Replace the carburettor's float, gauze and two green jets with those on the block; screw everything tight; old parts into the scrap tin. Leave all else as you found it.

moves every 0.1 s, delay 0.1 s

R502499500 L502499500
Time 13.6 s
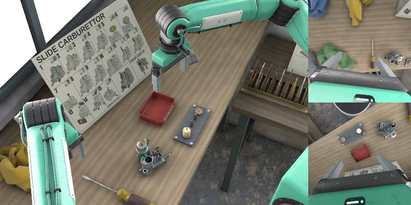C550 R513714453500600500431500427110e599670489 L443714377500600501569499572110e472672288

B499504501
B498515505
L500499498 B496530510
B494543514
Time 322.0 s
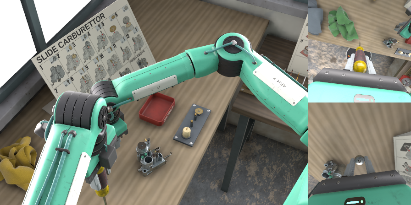C550 R468756422500600500431501572031e556686450 L473683352505600498541500591031e454654265

R502517500
R501510500
R501505500
R502505500
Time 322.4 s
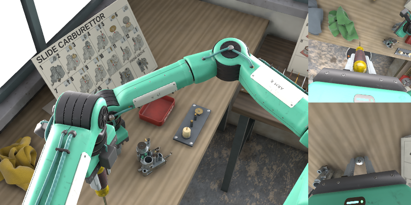C550 R468762422500600500431500572031e556689450 L473683352505600498541500591031e454654265

R502503500
hold
hold
R501499500500500500513
hold
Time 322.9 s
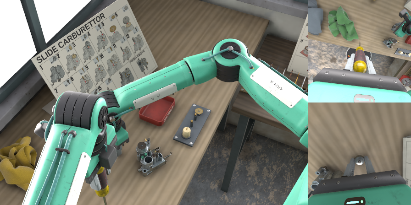C550 R468763422500600500431500572031e556689450 L473683352505600498541500591031e454654265

hold
hold
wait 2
R501486500500500500474
R501472500
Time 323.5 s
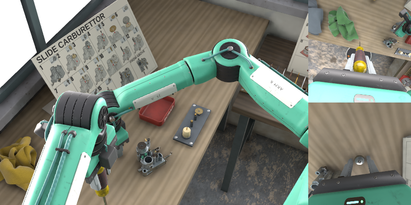C550 R468763422501600500431501572044e556689450 L473683352505600498541500591031e454654265

R501460499
R503455499500499500500
R510457497500496500500
R519465494500492500500
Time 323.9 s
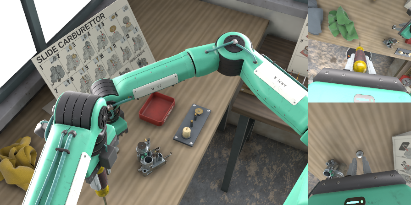C550 R469746422500600500430500571018e558680450 L473683352505600498541500591031e454654265

R529480491500488500500
R536493489500485500500
R538499489500484500500e522496514
R535500489500485500500
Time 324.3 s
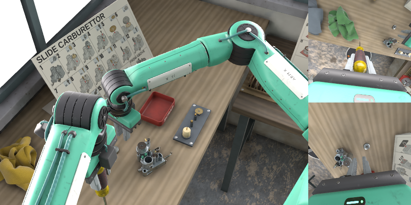C550 R481739418500600500418500557018e568676456 L473683352505600498541500591031e454654265

R526504491500488500500
R517507494499492499500
R509506498
R503502499500499500500
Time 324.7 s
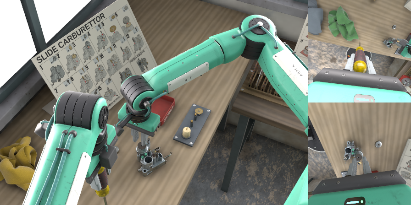C550 R491741415500600500410500543018e573677459 L473683352505600498541500591031e454654265

hold
hold
R501502499500501500500
R501505499
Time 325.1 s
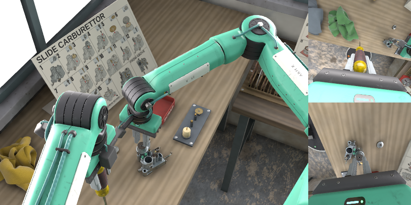C550 R491741415500600500410500543018e573677459 L473683352505600498541500591031e454654265

R501506499
R501505499
R501503499
hold
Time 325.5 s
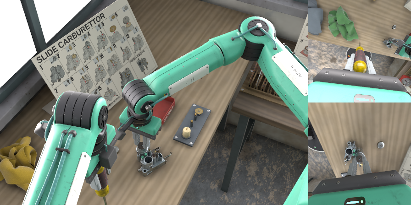C550 R491744414500600500410500544018e572678459 L473683352505600498541500591031e454654265

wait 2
R501500500
R501501500
R501501500
R501501500
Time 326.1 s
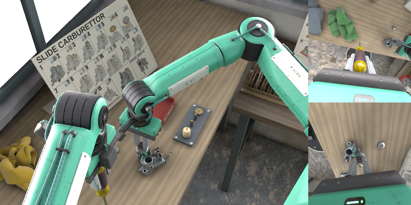C550 R491744414500600500410500544018e572678459 L473683352505600498541500591031e454654265

R501501500
R501501500
R501499500
hold
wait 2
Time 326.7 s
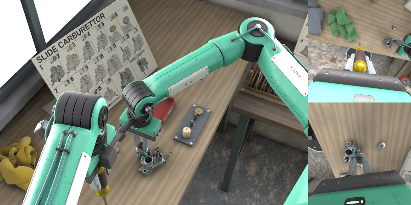C550 R491745414500600500410500544018e572679459 L473683352505600498541500591031e454654265

hold
hold
R501499500500500500515
R501498500
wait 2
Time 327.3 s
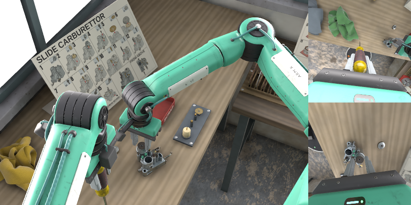C550 R491744414500600500410500544033e572679459 L473683352505600498541500591031e454654265

R501500499
R501502499
hold
hold
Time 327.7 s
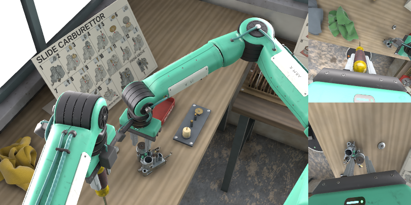C550 R491745414500600500410500544033e572679459 L473683352505600498541500591031e454654265

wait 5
R501498500
hold
hold
hold
R501500500
hold
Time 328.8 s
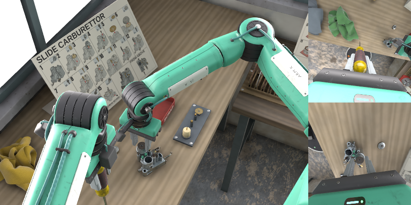C550 R491745414500600500410500544033e572679459 L473683352505600498541500591031e454654265

hold
hold
R501499500500500500497
hold
R501500499500500500497
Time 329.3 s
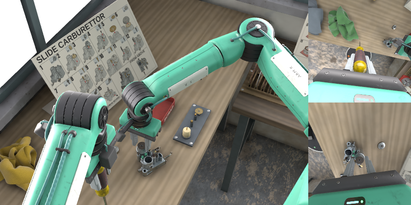C550 R491745414500600500410500544030e572679459 L473683352505600498541500591031e454654265

hold
R502499500500500500497
hold
R501499500500500500497
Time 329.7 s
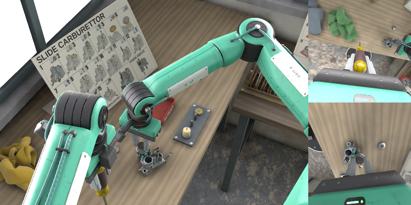C550 R491745414500600500410500544024e572679459 L473683352505600498541500591031e454654265

hold
hold
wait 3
R501497499
R501494500
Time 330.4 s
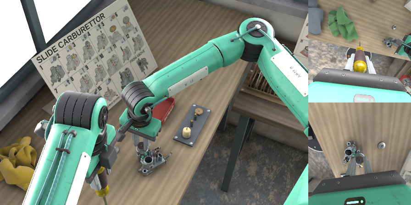C550 R491745414501600500410500544023e572679459 L473683352505600498541500591031e454654265

R501488500
R502485502
R504486511
R506490523
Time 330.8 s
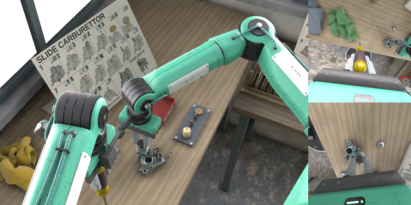C550 R491740415500600500410500544023e574677460 L473683352505600498541500591031e454654265

R507495533
R508498538
R509499540
R509499540
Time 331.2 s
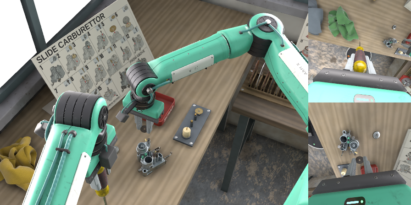C550 R494739430500600500410500544023e582678464 L473683352505600498541500591031e454654265

R509499540e517502507
R509500539e516501506
R509505537
R508512532
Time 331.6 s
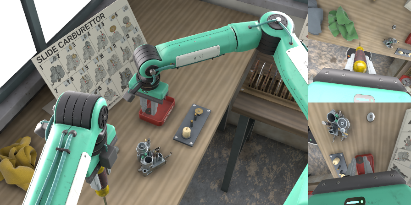C550 R497739447500600500410500544023e590679467 L473683352505600498541500591031e454654265

R505519518
R502524507
R500521500
R500515499
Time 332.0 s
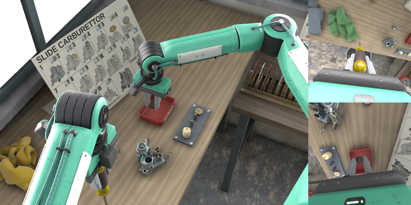C550 R499748454501600500410501544023e591684468 L473683352505600498541500591031e454654265

R501507499
R501502499
hold
hold
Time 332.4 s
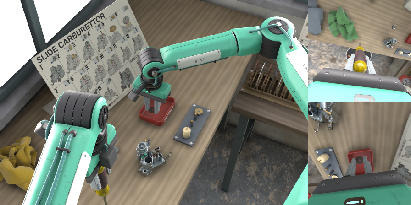C550 R499751454500600500410500544023e591685468 L473683352505600498541500591031e454654265

R501506500
R501513501
R501517501
R501516501
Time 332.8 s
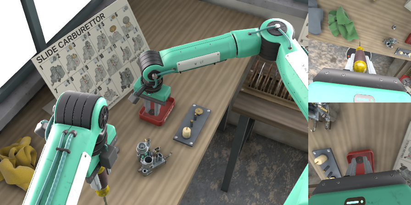C550 R499756455500600500410500544023e591688469 L473683352505600498541500591031e454654265

R501513501500501501500
R501510501
R501507500
R501505499
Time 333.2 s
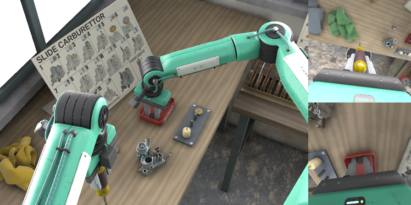C550 R499761455500600500411500545023e591690469 L473683352505600498541500591031e454654265

R501503499
hold
hold
hold
R500499500500500500507
